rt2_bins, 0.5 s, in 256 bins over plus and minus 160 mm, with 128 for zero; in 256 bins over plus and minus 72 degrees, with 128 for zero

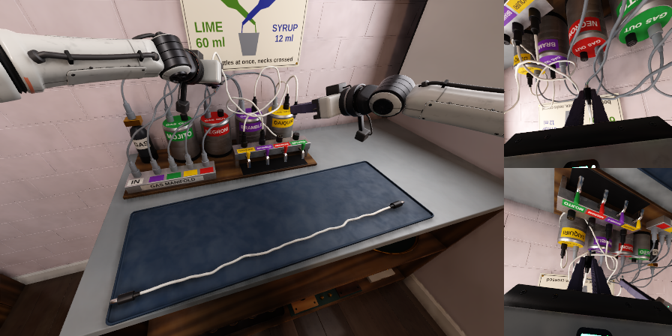R 700 -210 238, 81 43 -41, -46 89 1, 16. L 791 49 300, 89 -20 -41, 22 98 0, 16. Base. Camera 154 -9 472, 76 -8 -65, -11 -99 0

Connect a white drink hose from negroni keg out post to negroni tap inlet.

0 160 145 76 128 128 128 255 158 121 89 128 128 128 255 128 128 128
